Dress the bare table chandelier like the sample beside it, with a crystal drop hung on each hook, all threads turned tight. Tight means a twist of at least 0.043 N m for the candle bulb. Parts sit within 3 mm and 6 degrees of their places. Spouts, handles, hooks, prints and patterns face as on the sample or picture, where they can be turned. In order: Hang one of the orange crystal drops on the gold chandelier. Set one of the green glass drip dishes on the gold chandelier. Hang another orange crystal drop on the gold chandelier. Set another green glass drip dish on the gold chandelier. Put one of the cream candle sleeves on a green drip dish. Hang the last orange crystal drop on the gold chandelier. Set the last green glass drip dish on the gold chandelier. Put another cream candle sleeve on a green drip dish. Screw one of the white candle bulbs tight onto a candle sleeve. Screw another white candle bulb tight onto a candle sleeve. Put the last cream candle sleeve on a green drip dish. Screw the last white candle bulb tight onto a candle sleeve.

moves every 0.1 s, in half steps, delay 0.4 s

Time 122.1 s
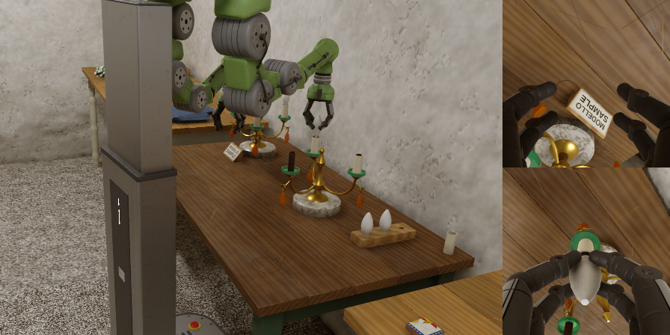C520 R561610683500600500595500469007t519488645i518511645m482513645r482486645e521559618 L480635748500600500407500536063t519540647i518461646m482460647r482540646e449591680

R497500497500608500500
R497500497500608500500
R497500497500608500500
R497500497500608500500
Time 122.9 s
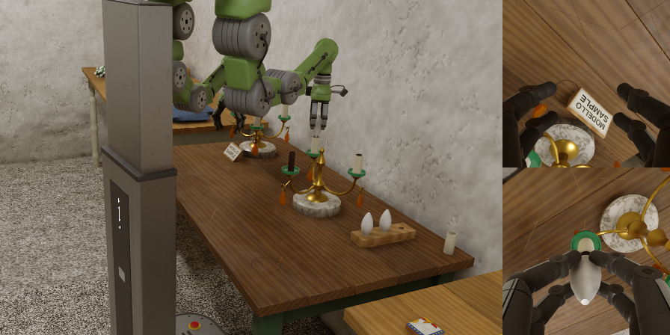C520 R561610683500600500475500403007t519488645i518511645m482513645r482486646e522567620 L480635748500600500407500536063t519540647i518461646m482460647r482540646e448591680

R498500499500608500500
R498500499500608500500e499502502
R498500499500610500500
R500500500500608500500e499496502 Le500502500
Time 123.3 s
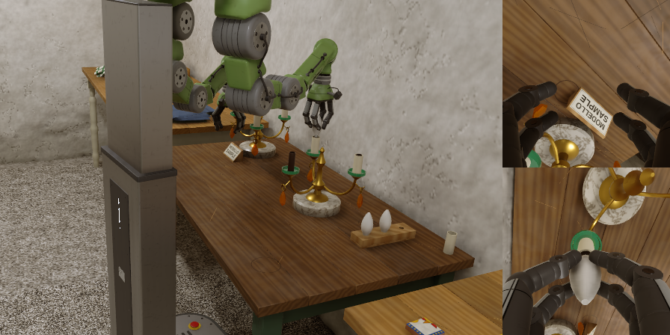C520 R561610683500600500412500452007t519488645i518511645m482513645r482486646e522570620 L480635748500600500407500536063t519540647i518461646m482460647r482540646e448591680

R500500500500608500500
R500502500500608500500e503500503
R500500500500608500500e501496502 Le500500500
R501500498500608500500e502496501
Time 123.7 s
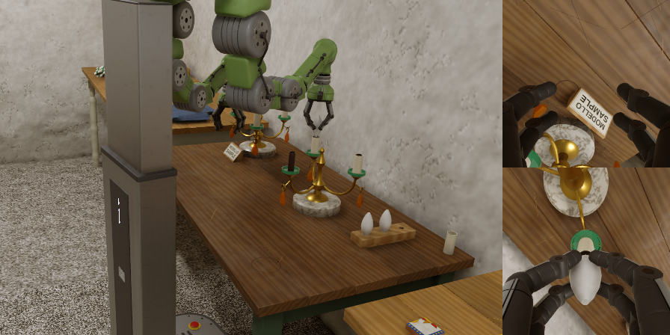C520 R560610683500600501405500531007t519488645i518511645m482513645r482486646e522571620 L480635748500600500407500536063t519540647i518461646m482460647r482540646e448591680

R501502498500608500500e504500501
R501500498500608500500e504502501
R501500498500608500500e504502501
R501502498502610501500e504502501
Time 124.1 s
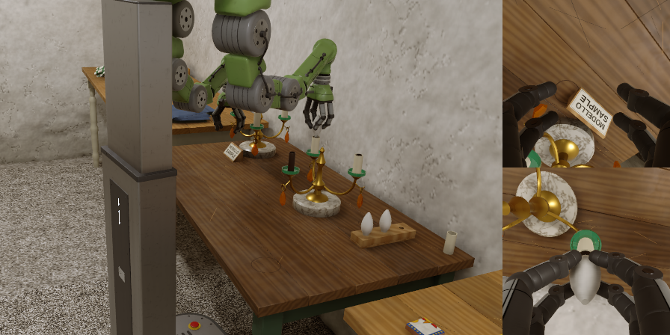C520 R560610684500600500457500590007t519488645i518511645m482513645r482486646e522571621 L480635748500600500407500536063t519540647i518461646m482460647r482540646e448591680

R501502498502606501500e502500499
R499500496500590500500
R499500498500570500500e500496500 Le500502500
R501502498500540500500
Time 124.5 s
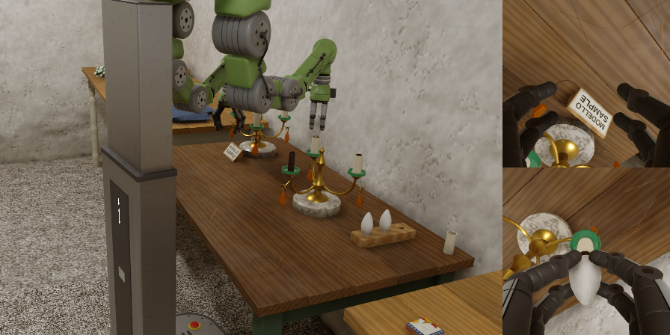C520 R561610684500600500537500593007t519488645i518511645m482513645r482486646e522571621 L480635748500600500407500537063t519540647i518461646m482460647r482540646e449591680

hold
R499500498
hold
R499500498502496501500t499504499i500492497m500493498r500509497
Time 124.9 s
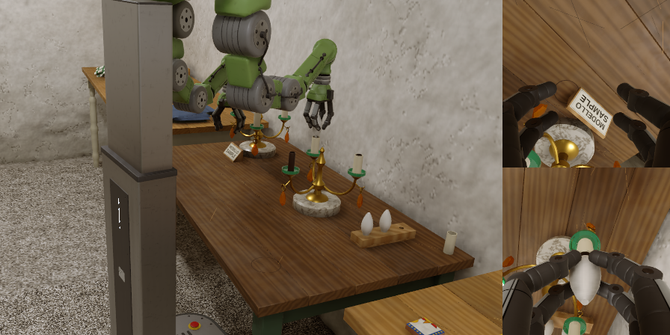C520 R561610684500600500578500563007t519488645i518511645m482513645r482486646e522571621 L480635748500600500407500536063t519540647i518461646m482460647r482540646e449591681

R499500498502484501500t499499500i500498499m500499499r500504499
R499500498500464500500t499490501i500510501m500509501r500493501
R499502498500430500500t499484501i500517501m500515501r500486501
R499502498500402500500t499484501i500518501m500516502r500485501
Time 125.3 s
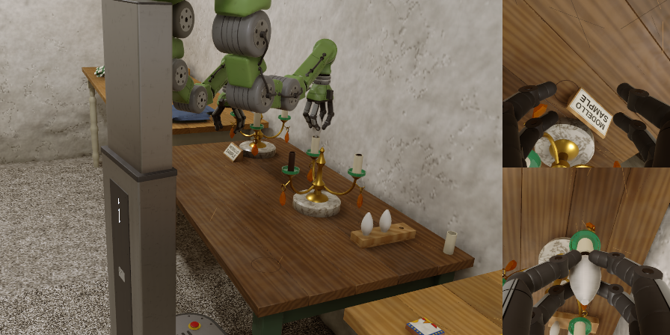C520 R561610684500600500578500563007t519488645i518511645m482513645r482486646e522571621 L480635748500600500407500536063t519540647i518461646m482460647r482540646e449592681

R499500498500392500500t500491500
R499498498500388500500t500497500i500505500m500504500r500496500
R499500498500388500500
R499500498500388500500
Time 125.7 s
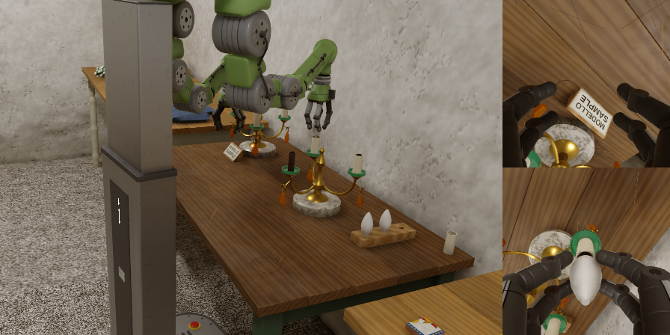C520 R561611684500600500530500595039t518472647i518527647m482527647r482473647e522569620 L480635748500600500407500536063t519540647i518461646m482460647r482540646e449592680

R500500500500388500500t500501500
R501498504500386500500
R500498506500388500500
R498498506500388500500
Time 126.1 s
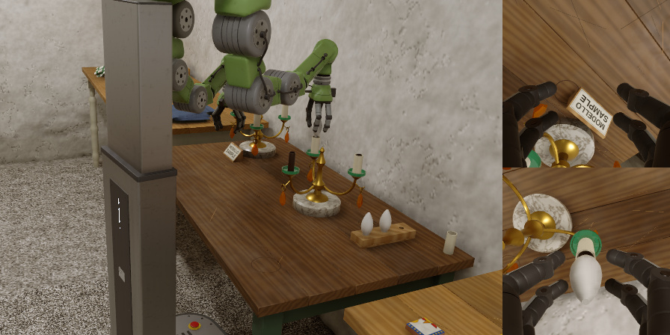C520 R561611684500600500458500591043t518470646i518529647m482529646r482471647e521565619 L480635748500600500407500536063t519540647i518461646m482460647r482540646e449592680

R495500505502388501500
R490500506502388501500
R487500503501388498500
R485500500501388498500
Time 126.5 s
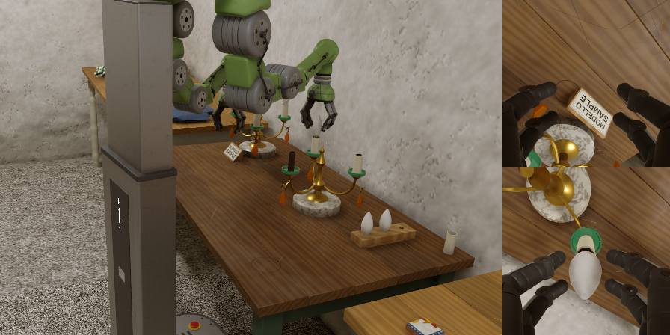C520 R561610685500600500404500528042t518471646i518529647m482529646r482471647e522561620 L480635748500600500407500536063t519540647i518461646m482460647r482540646e449592680

R485500496500388500500e491500495
R485500494500388500500e491508493
R489500489500388500500e491504489
R492500483500388500500e492502485
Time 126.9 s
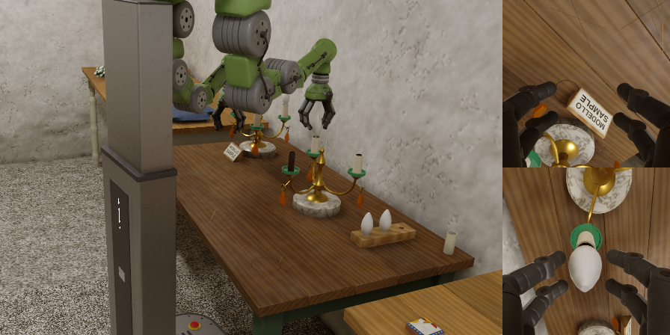C520 R559610686500600500415500447042t518471646i518529647m482529646r482471647e520557620 L480635748500600500407500536063t519540647i518461646m482460647r482540646e449592680

R495500480500388500500e494504484
R500500479500388500500e496500484 Le500502500
R505500481500388500500e499502487
R507500483500390500500e501500490
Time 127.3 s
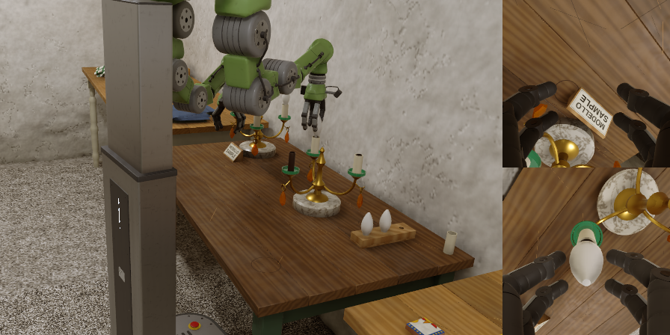C520 R556610684500600500494500400042t518471646i518529647m482529646r482471647e519558618 L480635748500600499407500537063t519540647i518461646m482460647r482540646e449591681

R508500488500400500500e502502492
R509500490500418500500e504502495
R504502493500452500500e503500497
hold
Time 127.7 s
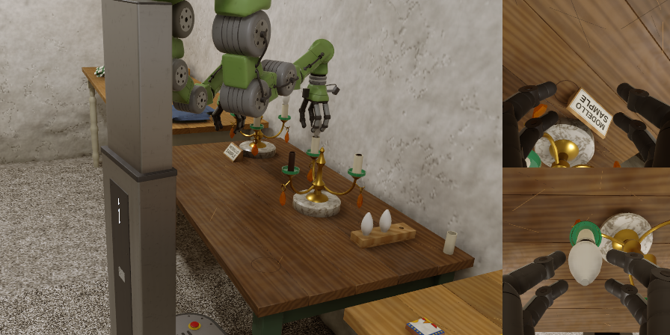C520 R557611681500600500562500422042t518471646i518529647m482529646r482471647e518559615 L480635748500600500407500536063t519540647i518461646m482460647r482540646e449592681

R499500498
hold
hold
hold
